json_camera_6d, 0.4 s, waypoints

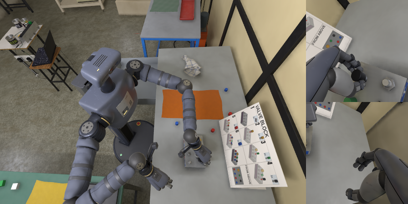R 48 388 790, 10 52 85, 81 44 -37, 50, tips 15 14 124, 24 79 125, 7 79 125, -10 40 66, -22 39 60. L 283 346 927, 11 53 84, -73 -53 43, 18, tips 15 -29 124, 23 -61 126, 5 -62 125, -10 -43 56, -22 -42 51. Base. Camera 1919, -10 -52 -85
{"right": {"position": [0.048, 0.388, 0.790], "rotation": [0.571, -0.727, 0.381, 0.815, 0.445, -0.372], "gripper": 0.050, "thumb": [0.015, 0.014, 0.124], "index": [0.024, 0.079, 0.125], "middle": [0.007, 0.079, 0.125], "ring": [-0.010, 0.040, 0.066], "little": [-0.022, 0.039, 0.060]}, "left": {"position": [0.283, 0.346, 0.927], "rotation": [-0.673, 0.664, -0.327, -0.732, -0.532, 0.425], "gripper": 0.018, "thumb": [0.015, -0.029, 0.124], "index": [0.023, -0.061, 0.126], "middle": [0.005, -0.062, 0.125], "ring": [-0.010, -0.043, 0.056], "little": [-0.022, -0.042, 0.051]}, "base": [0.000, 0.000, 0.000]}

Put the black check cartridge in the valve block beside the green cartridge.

{"right": {"position": [0.050, 0.390, 0.791], "rotation": [0.571, -0.727, 0.382, 0.815, 0.446, -0.370], "gripper": 0.049, "thumb": [0.015, 0.014, 0.124], "index": [0.024, 0.080, 0.125], "middle": [0.007, 0.080, 0.125], "ring": [-0.010, 0.040, 0.066], "little": [-0.021, 0.039, 0.060]}, "left": {"position": [0.287, 0.357, 0.950], "rotation": [-0.668, 0.668, -0.328, -0.738, -0.536, 0.410], "gripper": 0.003, "thumb": [0.019, -0.063, 0.110], "index": [0.020, -0.041, 0.118], "middle": [0.005, -0.047, 0.118], "ring": [-0.010, -0.043, 0.056], "little": [-0.021, -0.041, 0.051]}, "base": [0.000, 0.000, 0.000]}
